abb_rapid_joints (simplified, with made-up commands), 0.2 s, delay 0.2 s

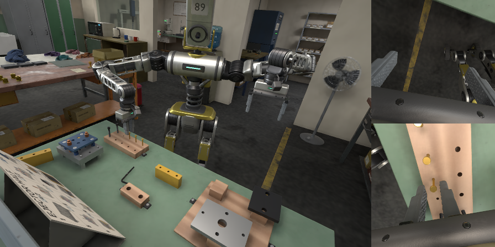R joints 63 63 -77 122 -106 86 -14, 357 -247 75, 0 1 -100, 95 -32 0, 22. L joints 142 71 -125 112 110 -98 22, 365 340 292, 0 0 -100, -26 -97 0, 110. Torso joints 468. Base. Camera 1112 176 590, -87 -16 -47, -23 97 9
T_ROB_R: MoveAbsJ [62.8,63.4,-77.1,121.8,-106.1,86.1,-14.1], v10, fine, tool0;
T_ROB_R: g_MoveTo 22.4;
T_ROB_L: MoveAbsJ [141.9,70.9,-124.9,112.0,109.8,-98.3,22.4], v10, fine, tool0;
T_ROB_L: g_MoveTo 110.0;
Set_torso [467.9];
Set_base [0.0,0.0,0.0];

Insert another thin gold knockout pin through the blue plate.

T_ROB_R: MoveAbsJ [63.1,63.5,-76.9,122.0,-105.7,86.5,-14.0], v10, fine, tool0;
T_ROB_R: g_MoveTo 0.4;
